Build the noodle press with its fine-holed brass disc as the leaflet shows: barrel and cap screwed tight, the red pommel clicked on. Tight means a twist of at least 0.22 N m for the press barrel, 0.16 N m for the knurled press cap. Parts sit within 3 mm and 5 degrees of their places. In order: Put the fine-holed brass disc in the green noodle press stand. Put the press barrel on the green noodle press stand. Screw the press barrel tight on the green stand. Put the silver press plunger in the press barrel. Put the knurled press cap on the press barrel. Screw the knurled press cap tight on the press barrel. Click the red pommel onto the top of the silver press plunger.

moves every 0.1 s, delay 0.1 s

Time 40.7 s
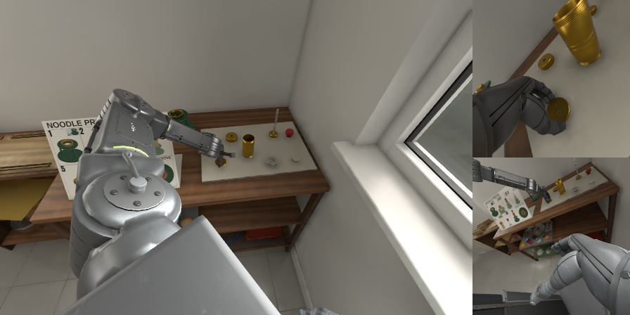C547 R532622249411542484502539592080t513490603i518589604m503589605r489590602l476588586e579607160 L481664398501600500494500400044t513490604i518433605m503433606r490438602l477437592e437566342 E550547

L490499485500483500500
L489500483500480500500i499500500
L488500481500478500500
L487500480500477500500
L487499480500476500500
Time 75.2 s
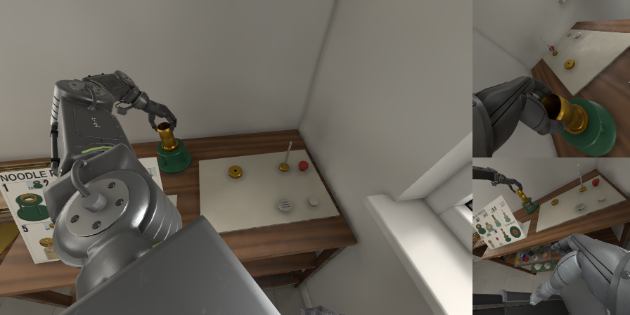C547 R532622249411542484502539592080t513490603i518589604m503589605r489590602l476588586e579607160 L429623402500600500401500490044t513489604i519432605m503432605r489440601l477438592e422557335 E550547

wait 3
Lt498482497i498511499m501508499r500502500
L500498500500499500500t499493500i499504500m500503500r500501500
L500498500500496500500t500501500i500499500m500499500r500499500
L500498500500492500500t500501500r500498500l500498500
L500499499500484500500t500501500i500498500m500498500r500497500l500497500
L500499499500474500500t500502500i500498500m500498500r500497500l500497500
L500499498500460500500t500506500i500496500m500495500r500494500l500494500
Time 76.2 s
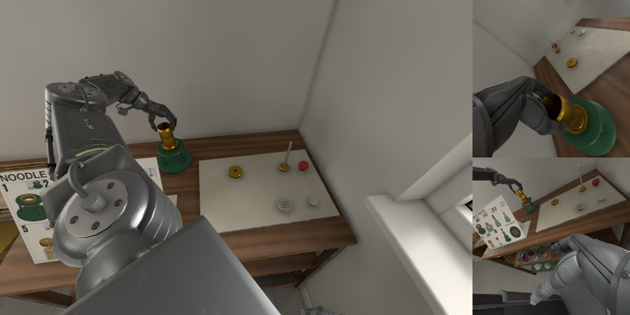C547 R532622249411542484502539592080t513490603i518589604m503589605r489590602l476588586e579607160 L429623402500600500402500482049t513492604i519429605m504430605r489438602l477436592e419557332 E550547

L500497498501447500500t500506500i499495500m500495500r500487500l500490500
L500496498502440500500
L500494499502438500500t500501500r500493500
L501494499503444499500l500497499
L503496500503452499500e507451503
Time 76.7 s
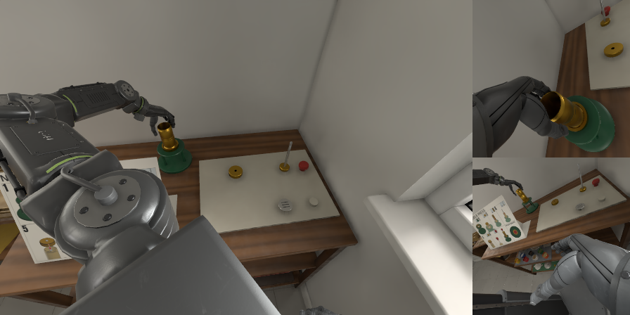C547 R533622249411542484502539592080t513490603i518589604m503589605r489590602l476588586e579607160 L429624402498600498430497429060t513498604i518424605m504425605r489426602l476425592e406553318 E550547

L504498499502459498500e516453512
L506500498501462498500r500499500e519462515
L505500498501460498500e514480512
L503499499501457499500
L501498500502452500500
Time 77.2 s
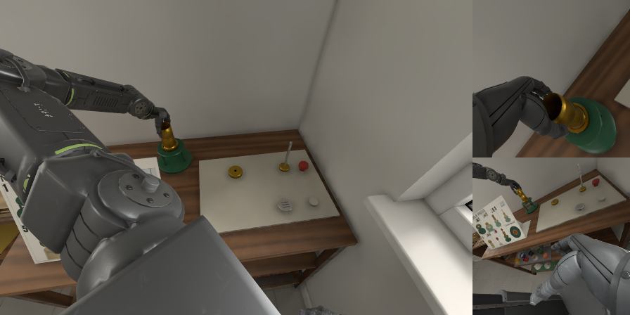C547 R532622249411542484502539592080t513490603i518589604m503589605r489590602l476588586e579607160 L429623402499600499488499401060t513497604i518424605m504425605r489424602l476423591e410536320 E550547

L499498501502445501500
L499498501502438501500
L499498500502434501500
L500498499501437501500
L501499497500446501500
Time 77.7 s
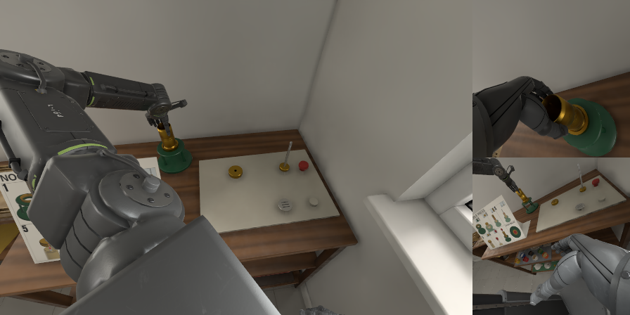C547 R532622249411543484502539592080t513490603i518589604m503589605r489590602l476588586e579607160 L429623403500600499558499418060t513497604i518424605m504425605r489424602l476423591e413541326 E550547

L501499497499459501500
L500499497499475501500
hold
hold
hold
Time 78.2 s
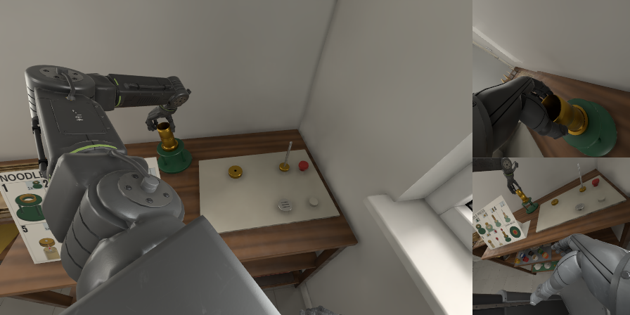C547 R532622249411542484502539592080t513490603i518589604m503589605r489590602l476588586e579607160 L429622402499600500595500468060t513497604i518424605m504425605r489424602l476423591e419549332 E550547

hold
Lt500497500i500503500m500502500r500503500l500504501
L500499498500501500500t500494500i500505500m500505500r500506500l500507501
L500499498500502500500i500505500l500507501
Lt500495500i500505500m500505500r500506500l500505500
L500499498500503500500t500495500i500505500m500505500r500505500l500504500
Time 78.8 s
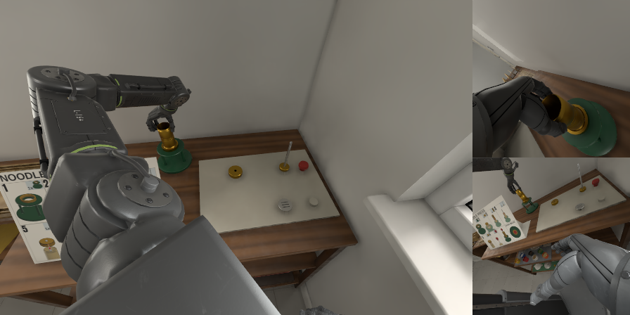C547 R532622249411542484502539592080t513490603i518589604m503589605r489590602l476588586e579607160 L429622402499600499595501468051t513493604i518428605m504429605r489429602l477430592e419549332 E550547

L500499499500505500500t499500500i500505500m500505500r500505500l500504500
L500499499500509500500t500495500i500502500m500501500l500502500
L500499498500515500500t500486499i500506500m500502499
L500499498500524500500t501477497i500510499m500504499
L500499498501535499500t501477496i499512499m500506499
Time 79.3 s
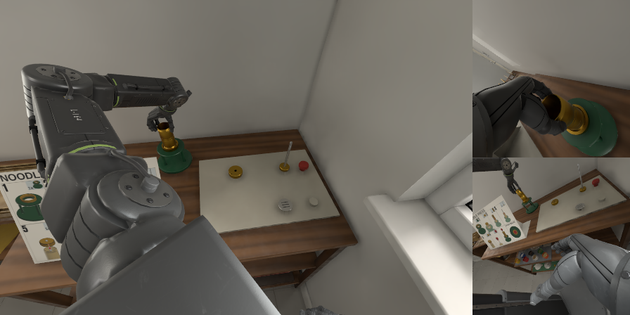C547 R532622249411542484502539592080t513490603i518589604m503589605r489590602l476588586e579607160 L429623402499600499591501459047t513490605i518431605m503431605r489435602l477434592e418548331 E550547

L499499499500546499500t500477495i499513498m500508498r500502500l500501500
L499499499500556499500i499514498l500502500e482477477
L499499499500561500500i500514498r500502500
L499499498500562500500t501476495i500513498
L499499498501553499500
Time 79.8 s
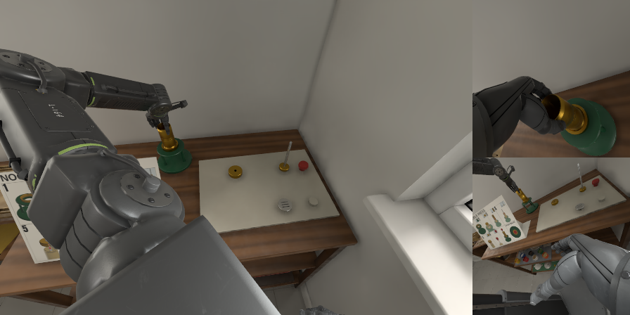C547 R532622249411542484502539592080t513490603i518589604m503589605r489590602l476588586e579607160 L429623403499600499549500413045t513489604i517432605m503432605r489437602l476436592e412540324 E550547

L499499498501543499500
L499499499501535499500
L498498500501532500500
L498498500501532500500t500478495m501509499
L498498500501534500500
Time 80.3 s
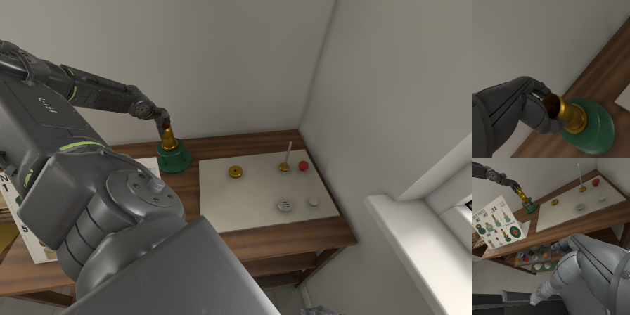C547 R532622249411542484502539592080t513490603i518589604m503589605r489590602l476588586e579607160 L429623402500600499488499401044t514488604i518431605m503431605r489437602l476436592e411534321 E550547

L499499500501536499500
L500499500501541499500t497477495m501508499
L501500500500549499500
L501500500500557499500
L501500500500561498500
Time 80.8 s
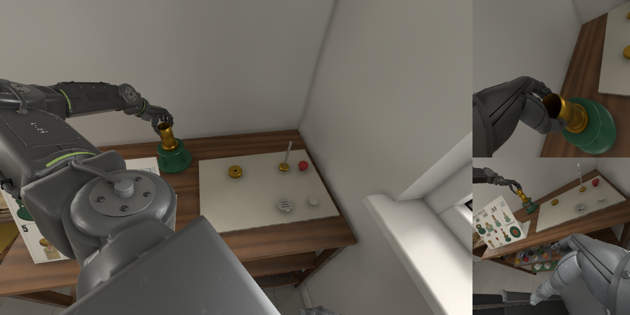C547 R532622249411543484502538592080t513490603i518589604m503589605r489590602l476588586e579607160 L429623402499600500440499420044t515488604i518431605m504431605r489437602l476436592e406549318 E550547

L501499500500559498500
L500498501501550498500
L501498501501537499500
L501498501501522500500
hold
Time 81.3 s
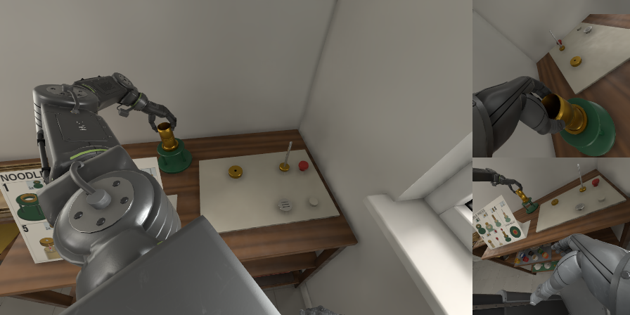C547 R532622249411543484502538592080t513490603i518589604m503589605r489590602l476588586e579607160 L429623402501600500403500477044t513488604i518431605m504430605r489437602l476436592e419557332 E550547

hold
hold
hold
L500499499
hold
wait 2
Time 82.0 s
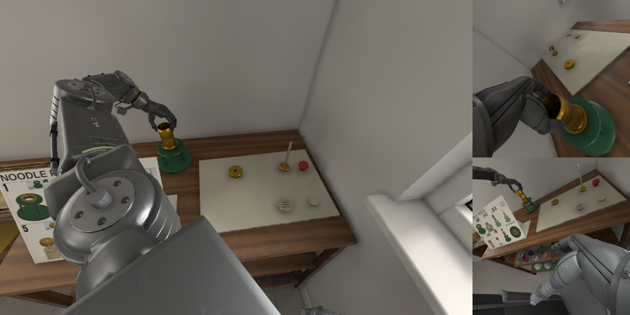C547 R532622249411542484502539592080t513490603i518589604m503589605r489590602l476588586e579607160 L429623402500600500401500490045t513488604i518431605m504431605r489437602l476436592e422557335 E550547

Lt499479496
L501499500t499490499i500506500m500504500
L502499501500499500500t500501500i500499500m500500501
L502499500500496500500m500499500r500499500l500499500
L502499500500492500500t500501500i500498500m500498500r500498500l500498500
L501499499500484500500t499501500i500498500m500497499r500497500l500497500
L500499499500475500500t499502500i500497500m500496500r500496500l500496500
L500499498501460500500t499507500i500494500m500494500r500489500l500489499
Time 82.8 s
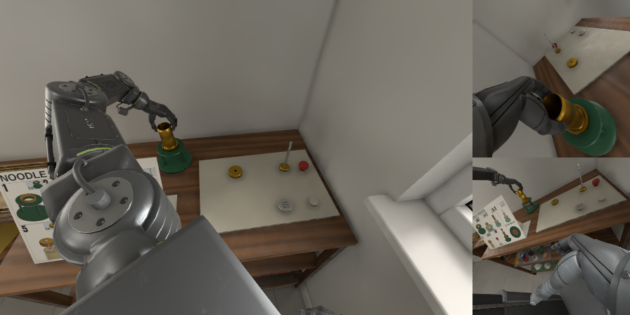C547 R532622249411542484502539592080t513490603i518589604m503589605r489590602l476588586e579607160 L429623402500600500402500482051t513492604i518429605m504428606r489435602l476434592e419557332 E550547

L500498498501447500500i499497500m500497500l500490499
L500496498502439500500t500504500r500493500
L500494499502438500500t501500500
L501494499503447499500t500499500e495456489
L503495499503459498500e506457502
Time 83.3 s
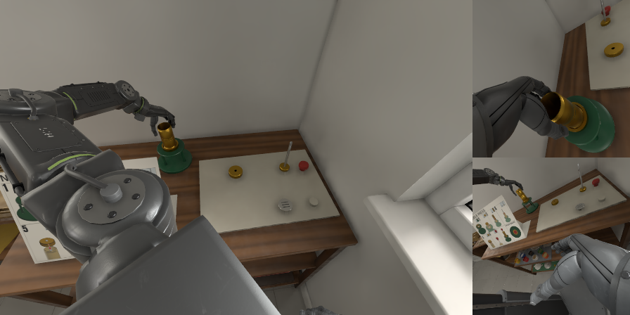C547 R533622249411542484502539592080t513490603i518589604m503589605r489590602l476588586e579607160 L429624402498600498430497428061t513498604i518425605m504424605r489425602l476423591e406551318 E550547

L503497499502467498500m499500500
L503499499501471499500
L502500498501472499500e529462521
L504501497500471499500
L504501497500468499500
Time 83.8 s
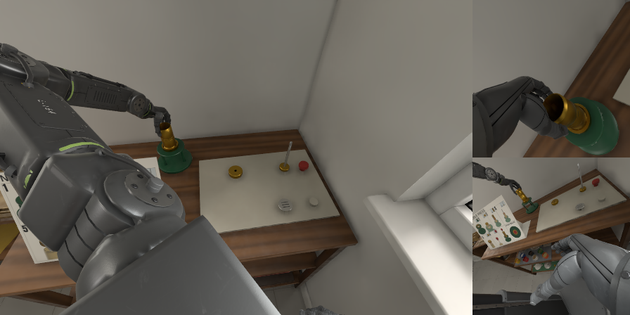C547 R532622249411542484502539592080t513490603i518589604m503589605r489590602l476588586e579607160 L428622403498600500480500402060t513497604i517425605m503424605r489424602l476423591e412533322 E550547

L502499499501466499500
L499498501502460500500
L498498501502451500500
L499498500501442501500
L501498499501436501500
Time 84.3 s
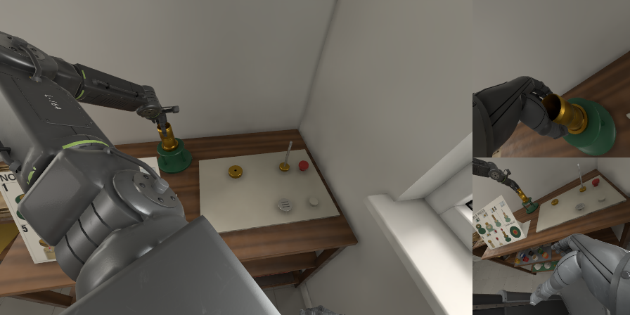C547 R532621249411543484502539592080t513490603i518589604m503589605r489590602l476588586e579607160 L429623402500600500534500406060t513497604i517425605m503424605r489424602l476423591e414534324 E550547

L501499498500437501500
L501499497500445501500
L500500497499458500500
L500500497499475500500
hold
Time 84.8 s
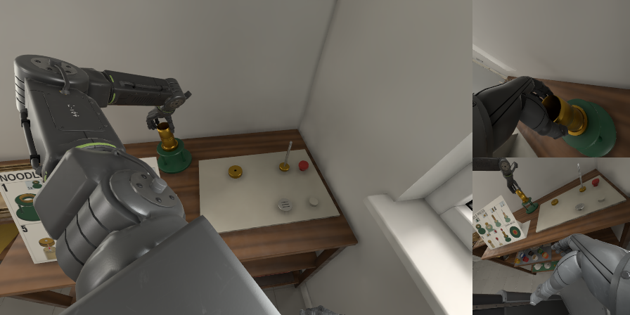C547 R532621249411542484502539592080t513490603i518589604m503589605r489590602l476588586e579607160 L429622403500600500589501454060t513497604i517425605m503424605r489424602l476423591e419545332 E550547

L500499497
hold
L500499498500499500500
hold
hold
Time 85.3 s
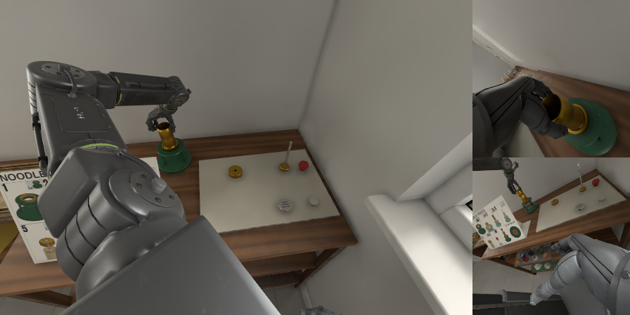C547 R532621249411542484502539592080t513490603i518589604m503589605r489590602l476588586e579607160 L429622402500600499595500468060t513497604i517425605m503424605r489424602l476423591e420548333 E550547

L500499499t500498500i500502500m500502500r500502500l500501500
L500499499500501500500t500495500i500506500m500505500r500505500l501505501
L500498499500502500500t500495500r500505500l500506501
Lt500495500i500506500m500505500r500505500l500506500
L499499499500503500500t500495500i500505500m500505500r500505500l500504500
L499499499500505500500t500495500i501500500m500505500r500505500l500504500
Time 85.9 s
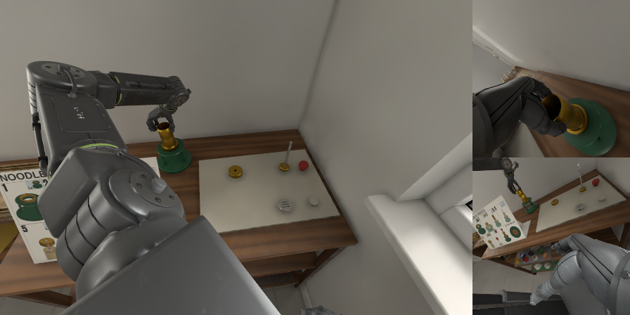C547 R532621249411542484502539592080t513490603i518589604m503589605r489590602l476588586e579607160 L429622402500600499595500467050t513492604i517430605m503429605r489430602l477430592e420547333 E550547

L500499498501509500500t499500500i500501500m500501500r500505500l500503500
L500499498501514500500t500491500i500505500m500501500
L500499498500524500500t500482498i500509499m501504499
L500499499500535500500t501476496i500512499m501506499
L499499499500547500500m501507499
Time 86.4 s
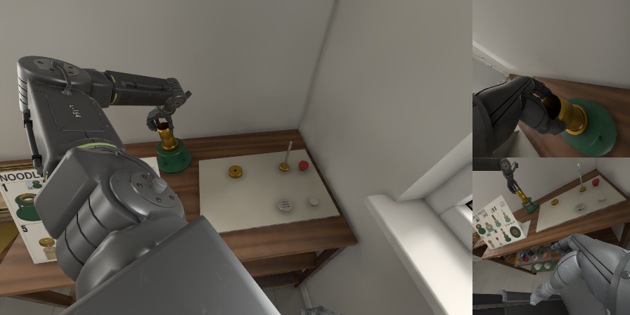C547 R532621249411542484502539592080t513490603i518589604m503589605r489590602l476588586e579607160 L429622402499600500588500453046t513490605i518431605m503431606r489436602l477434592e418544331 E550547

L499499499500556500500t501476495i499513498m500508498r500502500l500502500
L499499498500561500500
L499499498500561500500
L499499498500552499500
L498499499501541499500
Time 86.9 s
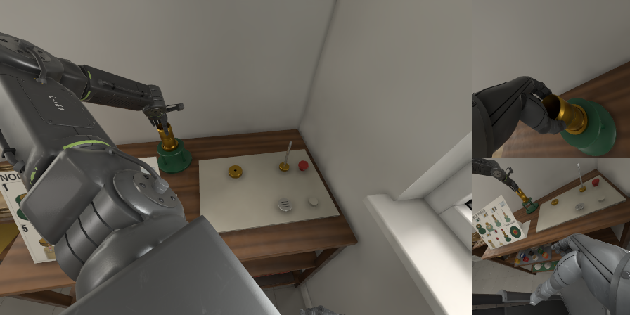C547 R532621249411542484502538592080t513490603i518589604m503589605r489590602l476588586e579607160 L429623403499600499533500406044t513489605i518432605m503432605r489438602l477436592e414534325 E550547

L499499499501532499500
L498498500501527500500
L497498501501525500500
L497498501501528500500t499478496r501503500e474533483
L499499500501533500500e474540483
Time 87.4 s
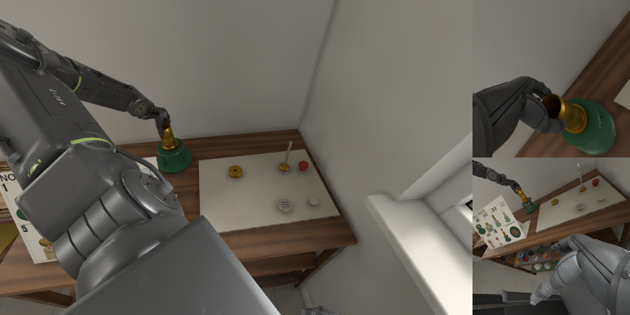C547 R532621249411542484502539592080t513490603i518589604m503589605r489590602l476588586e578607160 L429623402499600499485499401044t515489605i518432605m503432605r489438602l477436592e414531323 E550547

L500499500501538499500t495477495
L500500500500545499500r499500500e490542495
L501499500500553498500
L500499500500559498500
L500499501501562498500
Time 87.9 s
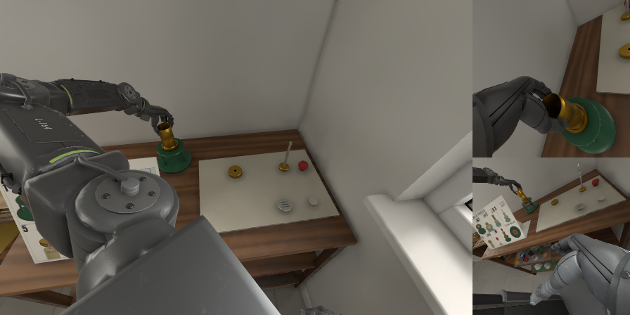C547 R532622249411542484502538592080t513490603i518589604m503589605r489590602l476588586e578607160 L429623402498600499443498418044t516489605i518431605m503432605r489439602l477436592e407547320 E550547

L500499501501556498500t496478495i500515498m501509499r501502499
L500498501501546499500
L501498502501532499500
hold
L501498501501508500500
